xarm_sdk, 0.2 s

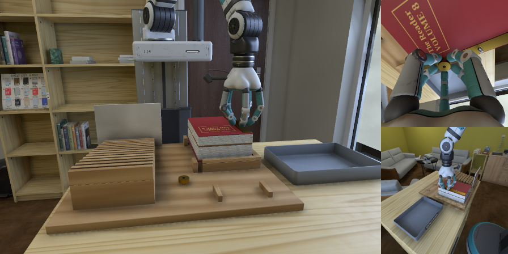R 541 230 135, 0 0 -100, -23 97 0, 32, tips 0 -24 146, 22 -9 146, 14 19 146, -14 19 146, -23 -7 146. Base. Camera 1215 16 303, -96 10 -26, 10 99 -1
arm.set_servo_cartesian([541.1, 229.9, 134.7, 179.9, -0.1, -166.5])
arm.set_gripper_position(169)
arm.move_thumb(0.0, -23.6, 145.7)
arm.move_index(22.1, -8.6, 146.3)
arm.move_middle(14.2, 19.2, 146.5)
arm.move_ring(-13.9, 19.3, 146.4)
arm.move_little(-22.7, -7.5, 146.1)
base.move(0.0, 0.0, 0.0)

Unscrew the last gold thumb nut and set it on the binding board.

arm.set_servo_cartesian([541.6, 230.1, 134.6, 180.0, -0.1, -192.5])
arm.move_thumb(0.0, -23.4, 146.4)
arm.move_index(22.8, -7.8, 146.3)
arm.move_middle(14.1, 18.8, 146.3)
arm.move_ring(-13.6, 19.2, 146.5)
arm.move_little(-22.4, -7.4, 146.0)
base.move(0.0, 0.1, 0.0)
